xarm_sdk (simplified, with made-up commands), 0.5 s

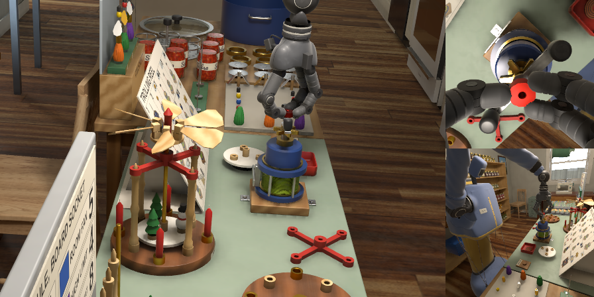R 661 88 212, 1 0 -100, -71 -70 -1, 13, tips 0 -19 158, 15 17 159, -15 16 160. Base. Camera 643 1600 807, 9 -91 -41, -99 -13 7
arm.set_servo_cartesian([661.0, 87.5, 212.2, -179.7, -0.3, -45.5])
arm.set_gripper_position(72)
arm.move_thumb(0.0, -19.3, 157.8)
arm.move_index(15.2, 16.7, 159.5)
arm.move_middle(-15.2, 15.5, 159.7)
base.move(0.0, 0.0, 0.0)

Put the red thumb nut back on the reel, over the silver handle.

arm.set_servo_cartesian([661.5, 87.4, 202.8, -179.7, -0.3, -45.6])
arm.set_gripper_position(1)
arm.move_thumb(0.0, -12.6, 154.1)
arm.move_index(15.2, 10.4, 156.8)
arm.move_middle(-15.2, 9.6, 157.3)
